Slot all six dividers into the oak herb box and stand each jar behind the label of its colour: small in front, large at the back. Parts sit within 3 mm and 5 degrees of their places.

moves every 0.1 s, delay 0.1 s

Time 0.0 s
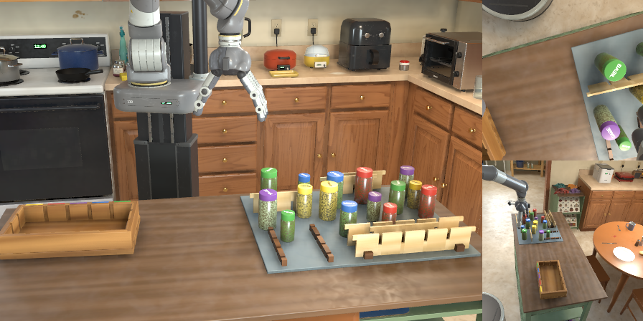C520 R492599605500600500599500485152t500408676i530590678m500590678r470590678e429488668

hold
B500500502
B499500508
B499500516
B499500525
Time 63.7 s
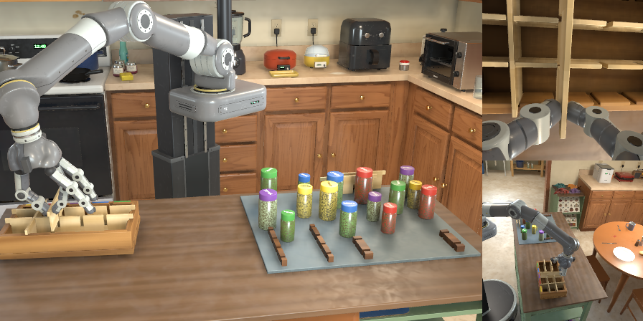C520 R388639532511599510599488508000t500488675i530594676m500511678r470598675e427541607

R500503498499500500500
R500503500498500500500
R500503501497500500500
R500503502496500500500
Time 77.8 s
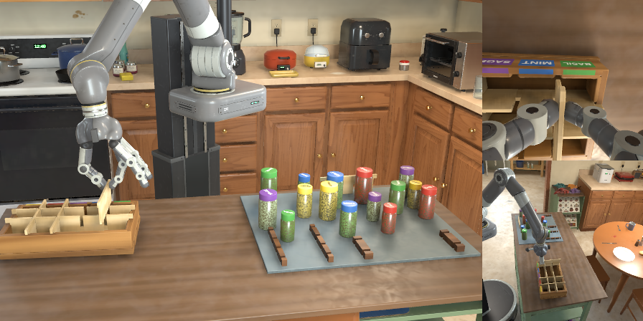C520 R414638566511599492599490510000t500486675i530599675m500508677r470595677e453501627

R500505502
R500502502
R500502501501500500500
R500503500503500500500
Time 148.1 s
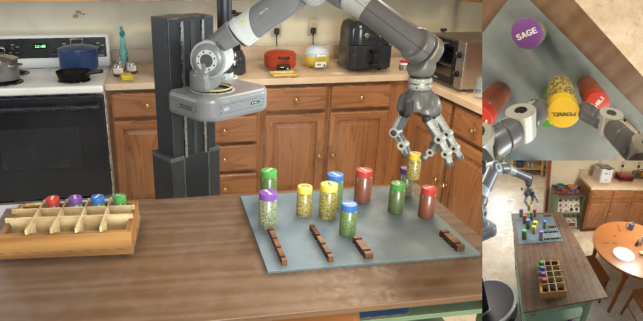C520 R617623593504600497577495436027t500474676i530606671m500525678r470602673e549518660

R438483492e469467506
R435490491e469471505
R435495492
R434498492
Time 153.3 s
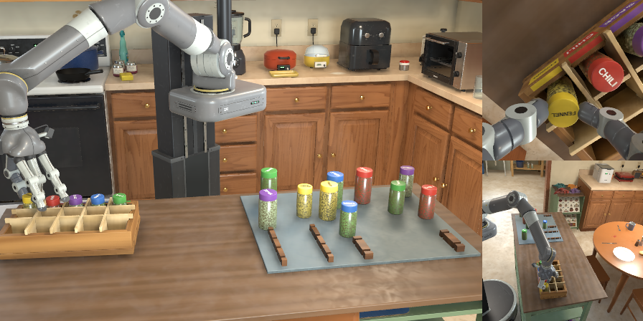C520 R364643560505600496582494443026t500474675i530606672m500524678r470595675e437529608

R500503500
hold
hold
Rt500507498m500487496
Rt500499500m500499500
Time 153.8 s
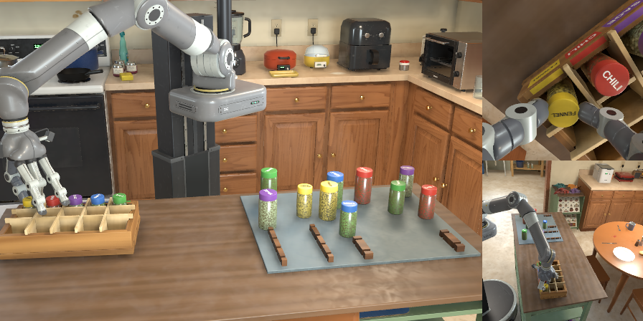C520 R364645560505600496582494443027t500474675i530606672m500525678r470595675e436530608

Rt500498500m500501500
Rt500497500m500503500
Rt500497500m500503500
Rt500492500i500505496m500508500r500508496
Rt500491500i500510493m500508500r500515492
Ri500511492r500522487
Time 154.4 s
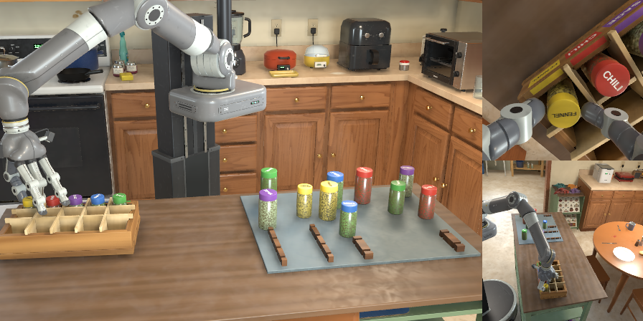C520 R364645560505600496582494443039t500468676i530607670m500531678r470599674e436530608

Ri500512491
Ri500509492r500512492
Ri500507494r500509493
R500499500i500504496
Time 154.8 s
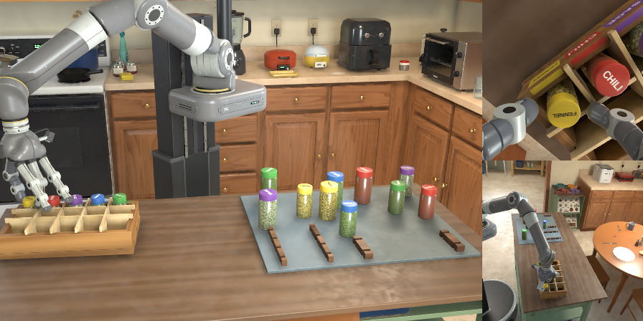C520 R364645560505600496582494443049t500463676i530620661m500536678r470620661e436530608

R500494500i500503497
R500486500i500505496
R507480500r500501499
R517477499
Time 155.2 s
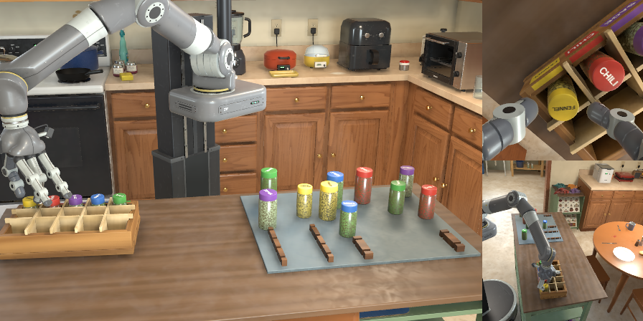C520 R364641560505600496582494443050t500463676i530621661m500536678r470624658e437529608

R533480499i500504496e527478503
R549484498501500500500e538474503
R560488497e542473506
R565492497i500504496e543475509
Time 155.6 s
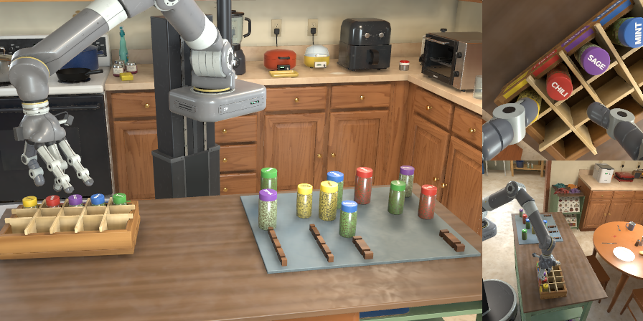C520 R382633559504600496582494443050t500463676i530622660m500536678r470624657e448518611

R566495498i500503497e542478510
R567497497
R567499496
R566499497
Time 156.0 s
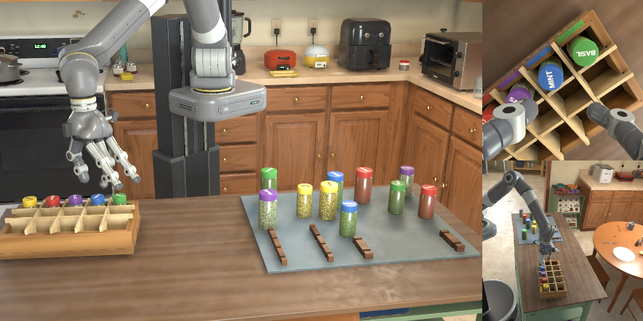C520 R411631558504600496582494443050t500463676i530621660m500536678r470624657e467508616

R566499497i500503497
R566499497
R566499497e534493513
R566499497501500500500i500503497
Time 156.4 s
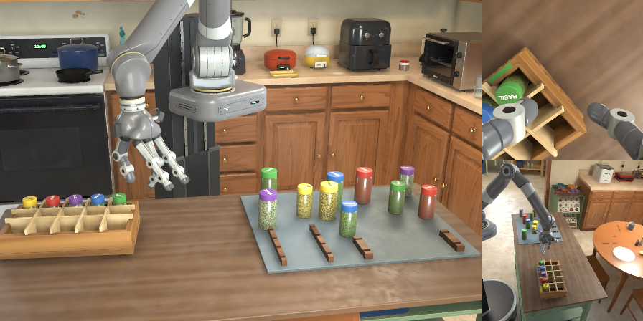C520 R441630557504600496582494443050t500463676i530620661m500536678r470624657e482502622

R566499497
R566500498i500503497
R566500498i500503497
R566499497i500506494
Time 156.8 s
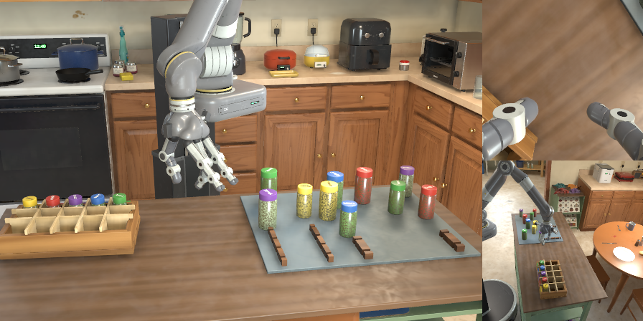C520 R470630556504600497582495443050t500463676i530618663m500536678r470624657e496499629

R566499496e529503510
R566499497i500507494e530505509
R566499497
R565500497i500503497
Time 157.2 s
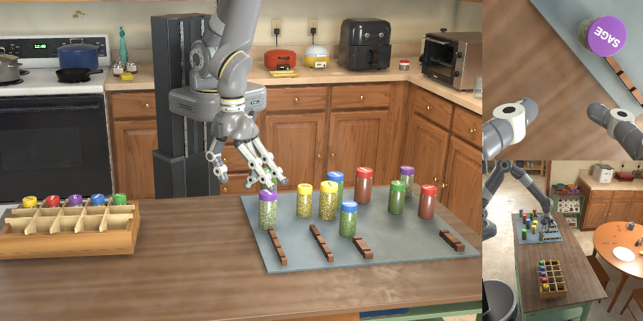C520 R500630555504600497582495443050t500463676i530621661m500536678r470624657e509500634

R566500497i500503497
R566500497
R566500497i500503497
R565500497i500505496e529518505
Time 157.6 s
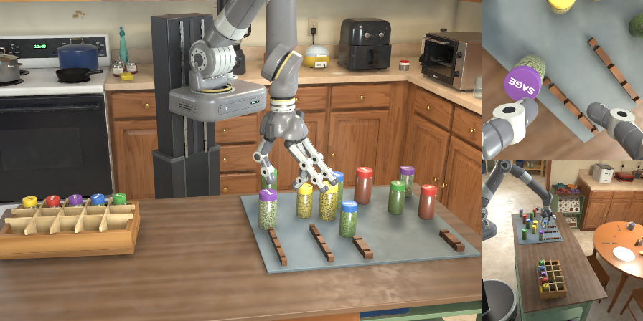C520 R530630554503600497582495443050t500463676i530621660m500536678r470624657e521504637

R564501497500500500500
R562503498
R553505498i500501499
R539506498500499499500
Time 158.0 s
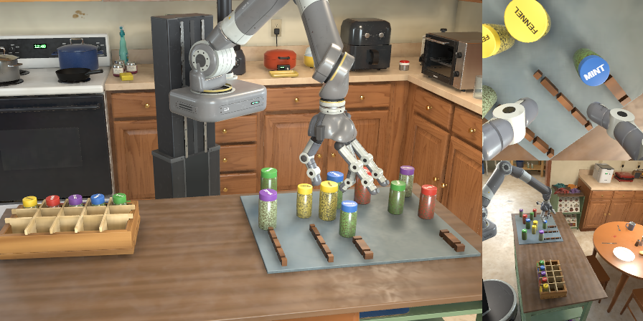C520 R558631553503600497582496443050t500463676i530625657m500536678r470624657e534513639

R524506499
R513506499
R506505500
hold
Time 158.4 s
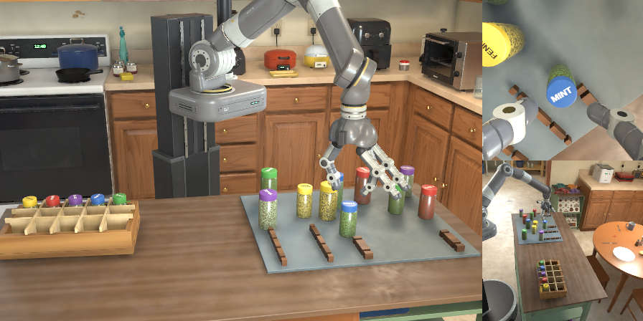C520 R568634553503600498582496443050t500463676i530625657m500536678r470624657e539519638

hold
hold
hold
R500507499
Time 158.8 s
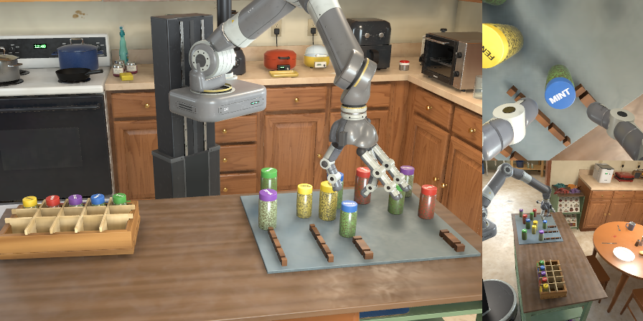C520 R568634553504600498582496443050t500463676i530625657m500536678r470624657e539519638

R499514499
R499519500
R500521500
R500517500
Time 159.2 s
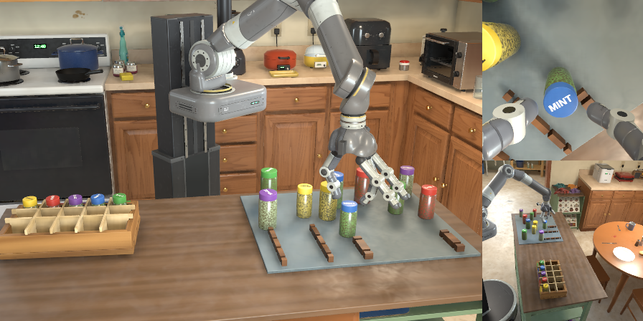C520 R568640552503600498582496443050t500463676i530625657m500536678r470624657e540521636

R500511500
R499505500
hold
hold
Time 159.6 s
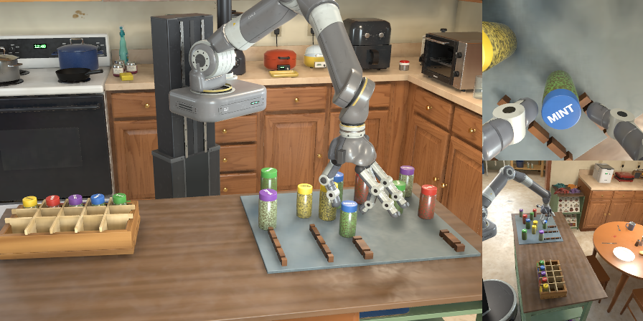C520 R568645552504600498582496443050t500463676i530625657m500536678r470624657e541524635

hold
Rt500504500m500495500
Rt500505500
Rm500495500
Rt500505500m500495500
Rt500505500m500495500
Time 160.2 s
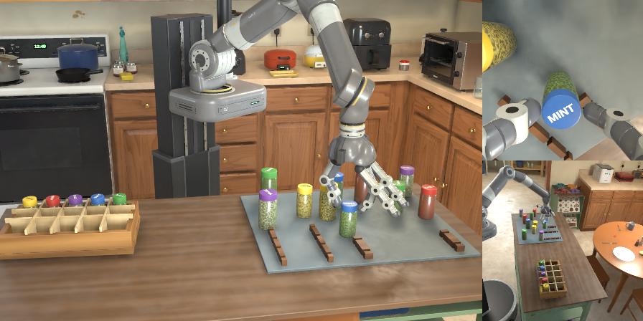C520 R568644552504600497582496443041t500466676i530625657m500531678r470624657e541524635

Rm500495500
Rt500501500m500498500
Rt500505499i500497503m500490497r500497503
Rt500511496i500493506m500481493r500493506
Rt500515495i500493506m500476491
